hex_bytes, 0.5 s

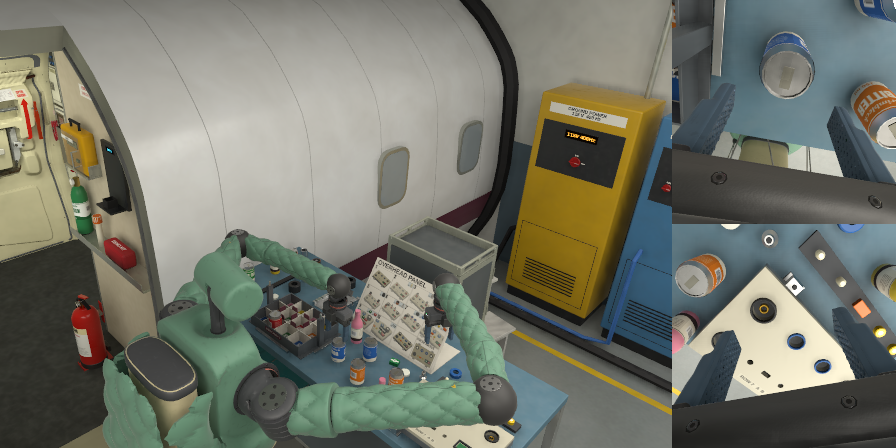R 385 1207 1520, 0 100 0, 97 0 26, 76. L 41 1314 1670, 0 100 0, 71 0 -71, 76. Base. Camera 1447, 1 46 89, 100 -3 0

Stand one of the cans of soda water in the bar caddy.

8027FC7FE8008008004EF8668019248008008004E2800800800
